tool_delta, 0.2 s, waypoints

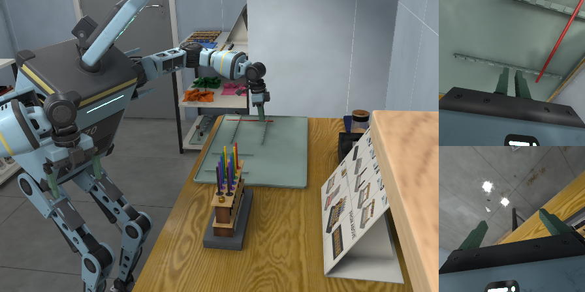R -401 571 965, 0 100 0, 71 0 70, 110. L 150 738 1739, 12 99 -5, 21 3 98, 15. Base. Camera 804, -2 45 90, 100 5 0

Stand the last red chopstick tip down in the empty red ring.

R500500500 L509549508498509498500 B500500500
